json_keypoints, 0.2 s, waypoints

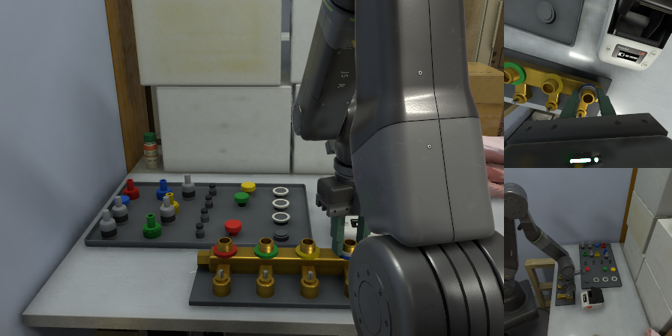R 370 -112 814, 0 0 -100, 0 -100 0, 35. Base. Camera -186 249 1228, 87 -30 -39, -33 -94 -1
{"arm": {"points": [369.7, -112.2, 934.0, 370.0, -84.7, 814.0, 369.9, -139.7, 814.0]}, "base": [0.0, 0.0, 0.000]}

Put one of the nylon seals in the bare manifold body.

{"arm": {"points": [370.3, -112.5, 934.6, 370.5, -78.9, 814.7, 370.4, -145.9, 814.6]}, "base": [-0.1, 0.0, 0.000]}
